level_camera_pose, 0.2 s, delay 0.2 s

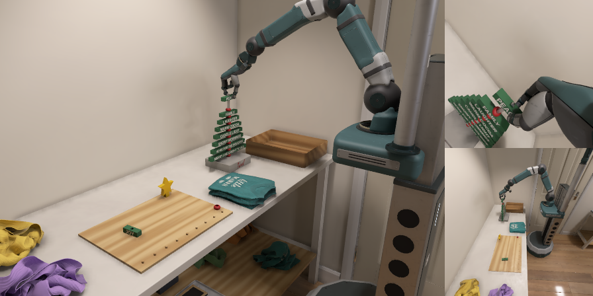R 34 305 1555, 5 99 9, -86 0 51, 7, tips 17 31 124, 15 61 125, 7 45 63. Base. Camera 1371, 0 33 94, 100 0 0
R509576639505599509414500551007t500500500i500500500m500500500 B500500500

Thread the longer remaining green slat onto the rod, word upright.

R508581639505600509414500551000t500508498i501491498
